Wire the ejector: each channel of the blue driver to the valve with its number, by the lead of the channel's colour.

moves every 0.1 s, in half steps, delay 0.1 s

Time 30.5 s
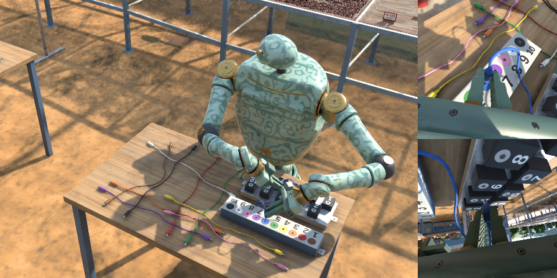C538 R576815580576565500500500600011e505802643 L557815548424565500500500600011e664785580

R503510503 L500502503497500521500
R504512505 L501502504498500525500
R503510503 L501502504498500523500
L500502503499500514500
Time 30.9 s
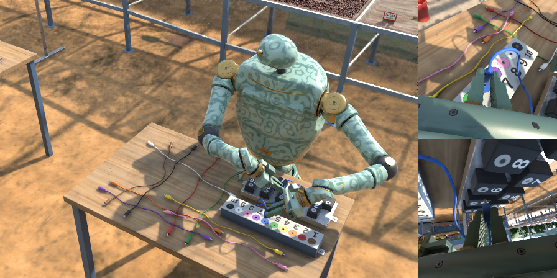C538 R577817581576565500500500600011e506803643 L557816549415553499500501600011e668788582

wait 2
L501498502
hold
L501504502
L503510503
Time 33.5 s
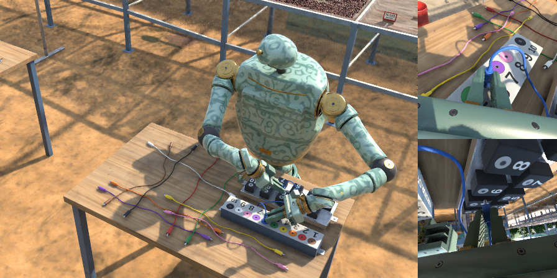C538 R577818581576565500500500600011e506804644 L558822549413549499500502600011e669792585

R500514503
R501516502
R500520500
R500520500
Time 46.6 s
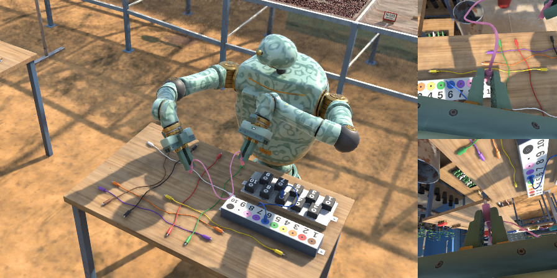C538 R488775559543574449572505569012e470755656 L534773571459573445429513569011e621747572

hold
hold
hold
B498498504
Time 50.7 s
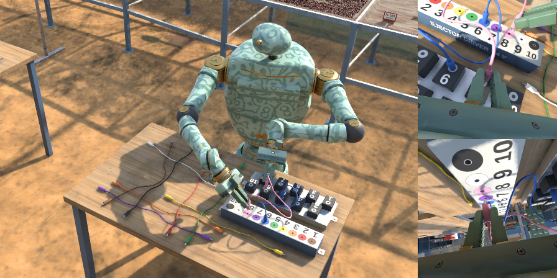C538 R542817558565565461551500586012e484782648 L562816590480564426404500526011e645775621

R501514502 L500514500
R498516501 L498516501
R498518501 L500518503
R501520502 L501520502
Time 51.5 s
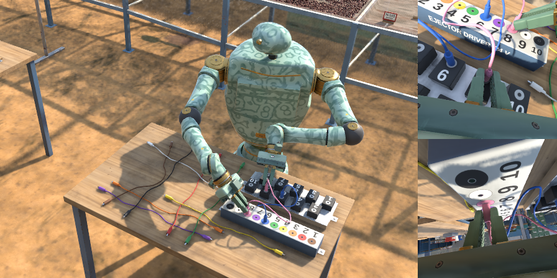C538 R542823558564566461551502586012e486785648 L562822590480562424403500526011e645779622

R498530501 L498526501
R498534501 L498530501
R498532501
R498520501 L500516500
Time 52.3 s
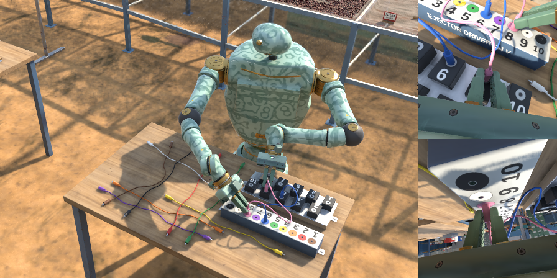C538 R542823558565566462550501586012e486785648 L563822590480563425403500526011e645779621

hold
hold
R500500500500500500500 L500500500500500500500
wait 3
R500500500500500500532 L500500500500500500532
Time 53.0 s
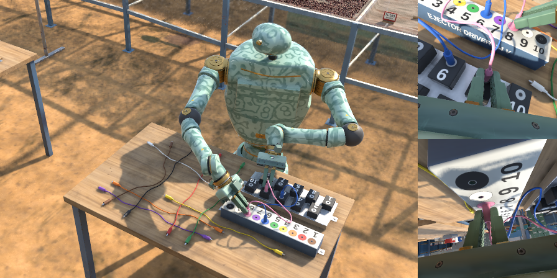C538 R542823558564566462551501586012e486785648 L563822590480563425403501526011e645779621

hold
hold
hold
R500498503 L500498503
R492496506 L501496507
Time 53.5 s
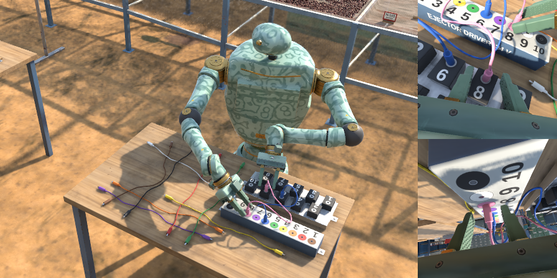C538 R542824558564566462551501586044e486785648 L562822589480563425403501526043e645779621

R485494510501500502500 L502492512501500502500
R471480519 L505482522503500500500
R459466526501498502500 L509472532
R451462528496492508500 L501470541507498499500
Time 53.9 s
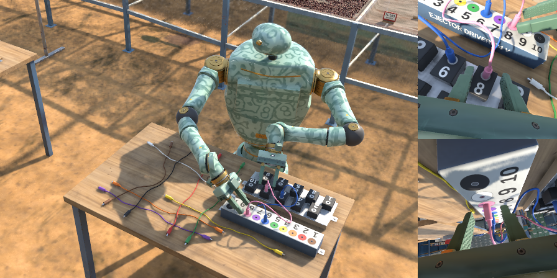C538 R538821560564567462551501586044e482784650 L563821592480564426403500526043e645778621

R447468526494484518500 L490472547517496499500
R440482519490472532500 L472482554531494497500e457462489
R434494511483460545500 L457490564546492496500
R431512505480454554500 L448498572556490495500
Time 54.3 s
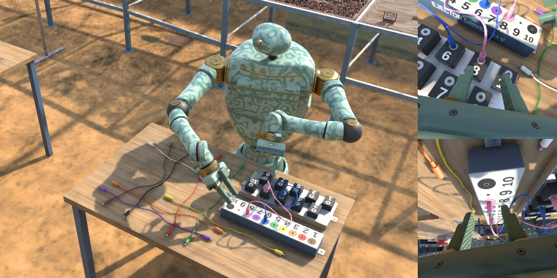C538 R526815565558574466539511591044e473777653 L561815602482574435403498524043e641773620

R428526501479452559500 L443502579559490495500
R427540494481452558500 L443510582557490497500
R430550491482456554500 L447518581554490496500
R444544492486466543500 L459524563541492497500
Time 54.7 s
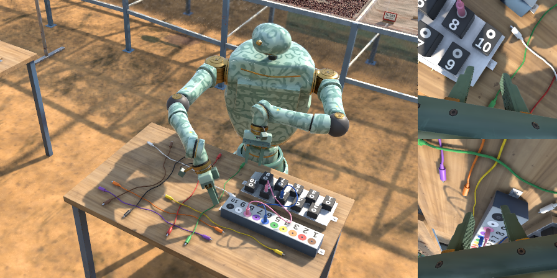C538 R510820565534589471495533594044e474770651 L549816619489595470401493515043e625766619

R461530494489476530500 L472522544527496498500
R482516497494488515500 L486514524516498500500
R494506500498496504500
hold
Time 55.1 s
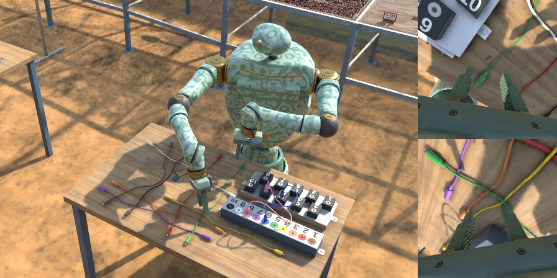C538 R501828564519593469469536588044e475771651 L542820629492599492401493509043e618769621

R501498502
hold
B502497495
B506491484
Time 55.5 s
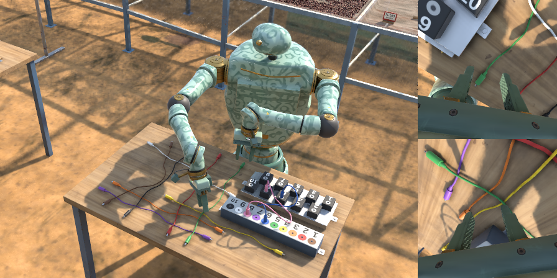C538 R501828564519593469469536588044e474771651 L542820629492599492401493509043e618769621

R497500500500500500500 B510485471
B513481462
B515479459
B514480461
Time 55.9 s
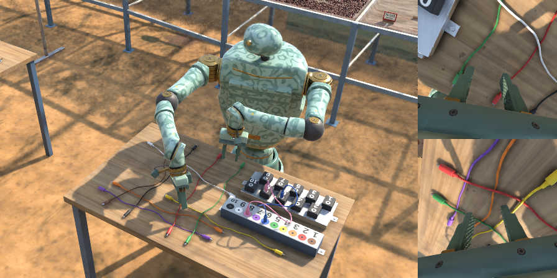C538 R478828568515593467477536591044e462771657 L525820630491599493402493518043e603769615

L501500502 B511483468
B507489479
hold
hold
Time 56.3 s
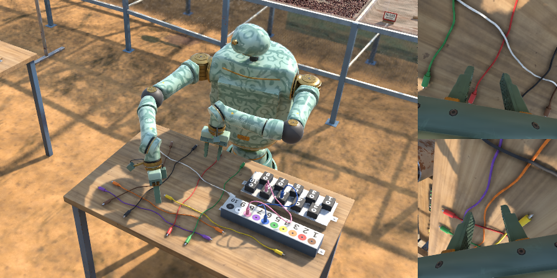C538 R457828574513593466485536592044e447771665 L509820631491599494404493526043e583769610

hold
hold
hold
hold
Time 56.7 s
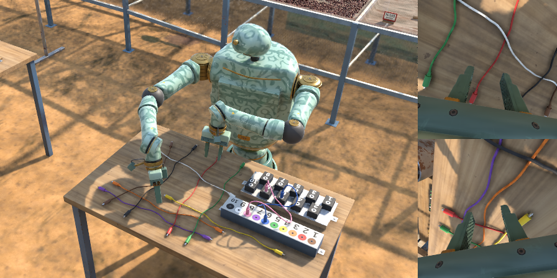C538 R458828574513593466484536592044e447771665 L510820631491599494404493526043e583769609

hold
R489498499498492510500 L494504515509498498500
R472498498497484521500 L486512533517496496500
R452500493493472535500 L472520557530494493500
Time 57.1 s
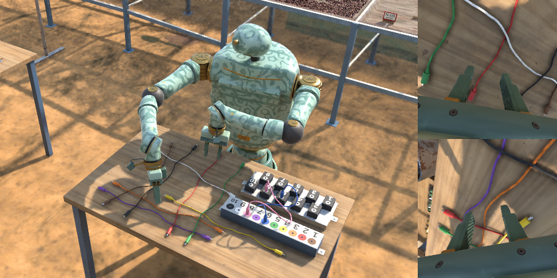C538 R456828574510593466479536591044e447770665 L509821633492600498403493525043e582769610

R436502489491462549500 L463524580545492488500
R425502485491454557500 L453522594552490485500
R422498479489450561500 L449518598555490485500
R428494477489452561500 L448510593555490488500e444552545
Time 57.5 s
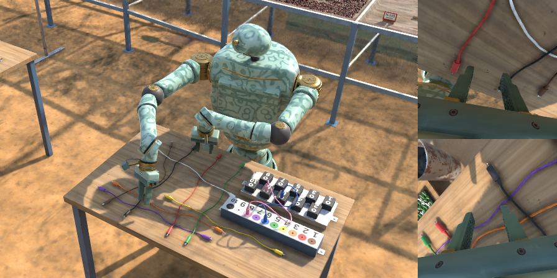C538 R442828571486590459441525576044e447769665 L501826651501595532401496516043e572775615

R438490476488456557500 L453504584551490489500e450548547
R456490479492466543500 L465500564538492492500e462534539
R473492486495478528500 L475498542525494495500
R488496495496490514500 L488498520512498498500
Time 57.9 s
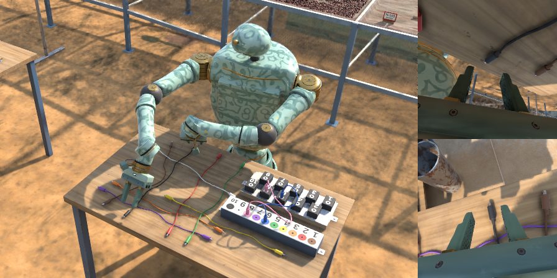C538 R430827566468579447416503554044e446768666 L491827667505579561400500509043e561784625

L497500505504500499500
R500498500
R500498500500500500500
hold
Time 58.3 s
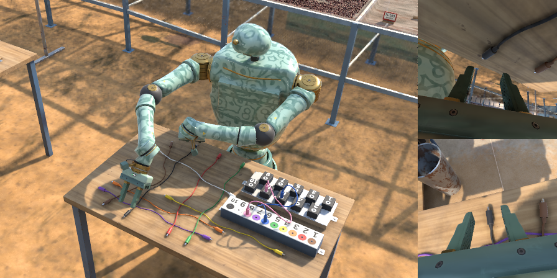C538 R429827565467577445414500552044e445769666 L490827668506576564400500509043e559786627

hold
R503512500500504500477 L501512502498504501484
R503528500500506500500 L503526503498510501500
R503542500500504500500 L503540503500510500500
R502544499499504498500 L503544503500508500500
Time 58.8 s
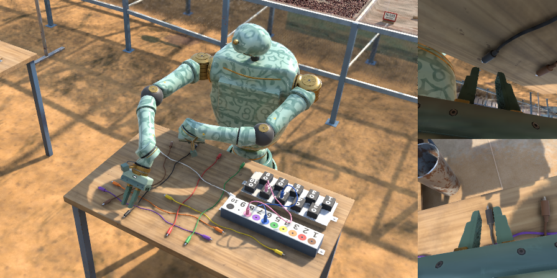C538 R429830565466577446415500553021e446770665 L490830669508577563401500513027e558787628

R503536500 L501534502
R501520502 L501522502
R501508502
L501504502
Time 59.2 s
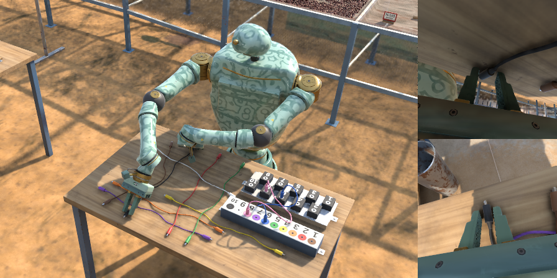C538 R429838565465577446416501555021e448775664 L491837669510577563401500516027e557791631

hold
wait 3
R498498501
hold
hold
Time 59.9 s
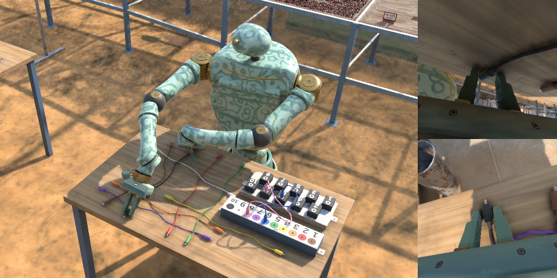C538 R429838565465577446416501555021e449775664 L491837669510577563401499516027e557791631

R500498500
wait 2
R500500500
R500502500
hold
R501504502
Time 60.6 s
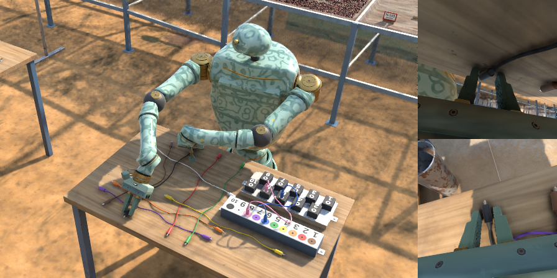C538 R429838565465577446416501555021e449776664 L491837669510577563401499516027e557791631

hold
hold
hold
R501502502500500500479 L501504502499500498473
hold
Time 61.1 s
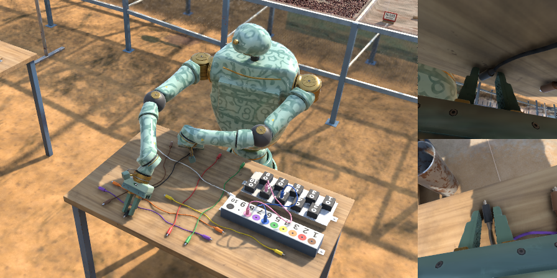C538 R429838565465576446416500555021e449776664 L491837669510577563401499516027e557791631

hold
hold
R501498502 L502498499
R503490503 L502490499
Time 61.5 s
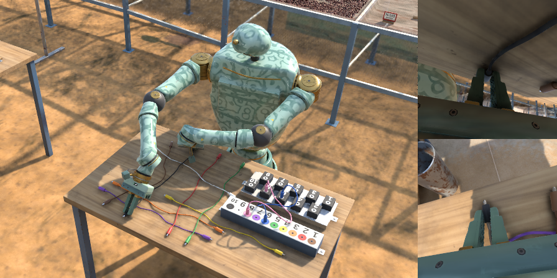C538 R429838565465576446416500555012e449776664 L490837669510577563401500516011e557791631

R507474505500502497500 L502476493498500501500
R515456508500506494500 L507460484494500502500
R529456510501516483500 L517460465486500502500
R549468509501526467500 L532474445474500503500
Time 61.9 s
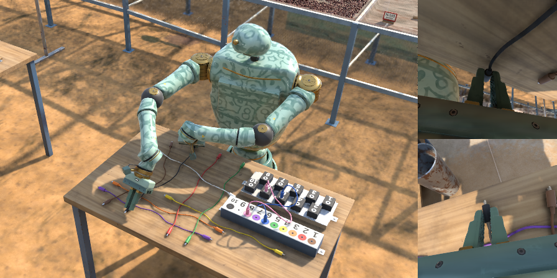C538 R431832566466578447419503558012e447772665 L492831666509579560401499516011e558787629

R572480508501536455500 L544488424463502505500
R586486506502544446500 L555496410454502507500
R592488504502548443500 L558496402451502507500
R597488500501548442500 L559492399450500508500e563464457
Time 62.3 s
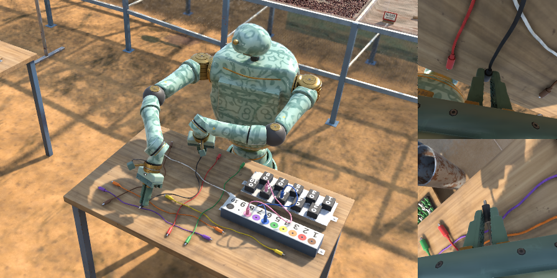C538 R447827567481588456445528578012e449769663 L502829648505594534401499517011e568779618

R598484496501548442500 L557488397448500507500e566468463
R597478492502548441500 L557482397448502507500e564466470
R596472487502548441500 L558474394448502507500e565464475
R597470484501548442500 L557468397450500508500e567468478
